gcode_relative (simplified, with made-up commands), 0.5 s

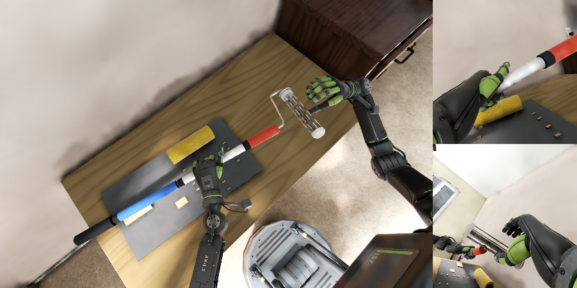R 482 -265 1052, 23 94 -25, 19 21 96, 52, tips 15 13 125, 21 80 125, 4 80 125, -13 81 122, -27 83 109. L 593 50 922, 54 -60 -59, -69 9 -72, 0, tips 64 -97 78, 21 -32 69, 6 -31 57, -11 -30 52, -28 -41 67. Base. Camera 387 213 1668, 29 -25 -92, -66 -76 0

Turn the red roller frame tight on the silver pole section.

T1 G91 G1 X6.1 Y27.0 Z-7.1 A0.0 B-0.2 C0.1 S40.5
T1 M100 (thumb) 0.0 5.8 0.1
T1 M100 (index) 0.0 -7.5 0.0
T1 M100 (middle) -0.1 -6.9 0.0
T1 M100 (ring) 0.0 -7.2 0.1
T1 M100 (little) 0.1 -6.1 0.0
T2 G91 G1 X-0.3 Y0.3 Z0.7
